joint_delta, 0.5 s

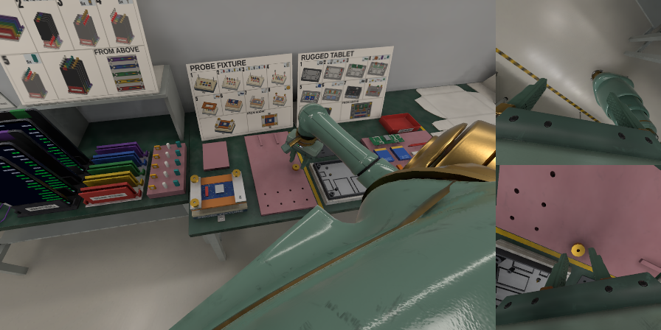R joints 0 38 9 99 81 -121 -61, 349 -465 41, 0 0 -100, 98 19 0, 37. L joints -3 112 -22 118 114 -62 40, 322 470 199, 0 0 -100, 0 -100 0, 110. Torso joints 370. Base. Head -38 53. Camera 113 -45 623, 47 -37 -80, -62 -79 0

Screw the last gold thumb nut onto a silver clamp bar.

R498492496494482515490500 B500500500 E501500
